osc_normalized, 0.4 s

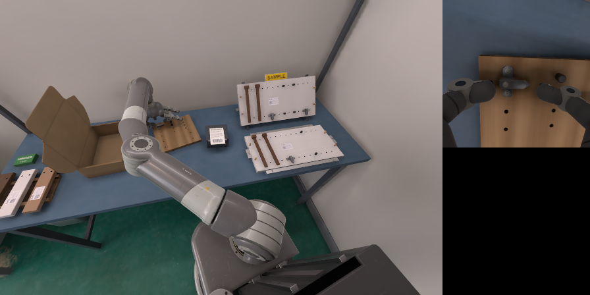R 814 189 43, 21 -6 -98, 2 -100 7, 47, tips 0 -36 158, 30 124 157, 0 34 160, -30 124 157. Base. Head -23 53. Camera 9 128 746, 56 -24 -79, -39 -92 0

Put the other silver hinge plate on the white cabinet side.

[-0.001, 0.007, -0.101, 0.000, 0.000, 0.000, 0.38, 0.000, 0.000, 0.000, 0.000, 0.000, 0.000, 0.000, 0.000, 0.000, 0.000, 0.000, 0.000, 0.000, 0.000, 0.000, 0.000, 0.000]
